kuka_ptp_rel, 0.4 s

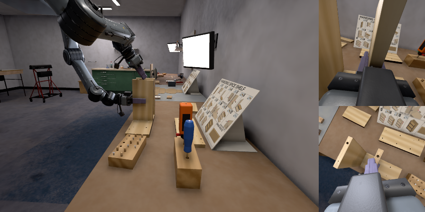R joints 39 15 -72 99 -40 -70 96, 459 77 1139, 55 20 -81, 34 -94 0, 0. L joints -1 9 -51 58 43 28 29, 459 72 1003, 97 -26 -1, -26 -97 0, 22. Torso joints 736. Base. Camera 369 -804 1227, 19 94 -28, 98 -20 2

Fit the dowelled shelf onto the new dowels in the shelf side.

R: PTP_REL {A1 -0.60, A2 -0.11, A3 -0.62, A4 0.91, A5 0.54, A6 -1.04, A7 0.16}
L: PTP_REL {A1 -0.71, A2 0.39, A3 -0.09, A4 0.64, A5 0.25, A6 0.09, A7 -0.07}
L: GRIP(1.0)
SET_base({forward 0.3, left 0.0, turn_left -0.02})
